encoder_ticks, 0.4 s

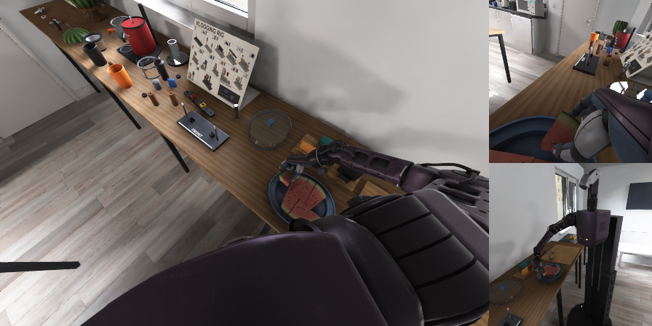R joints -6 68 -29 95 -64 38 139, 331 -271 74, -24 41 -88, 87 50 0, 25, tips 13 13 105, 13 64 105, 5 38 53, -9 35 47, -18 35 42. Torso joints 850. Base. Head -19 61. Camera 112 -25 693, 46 -16 -88, -33 -95 0
1978,2821,1716,3130,1317,2476,3629,25,13,13,105,13,64,105,5,38,53,-9,35,47,-18,35,42,850,0,0,2048,1832,2743

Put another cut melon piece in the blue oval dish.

1975,2820,1717,3127,1320,2477,3623,10,13,25,102,14,54,103,5,38,53,-9,35,47,-18,35,42,850,0,0,2048,1832,2741
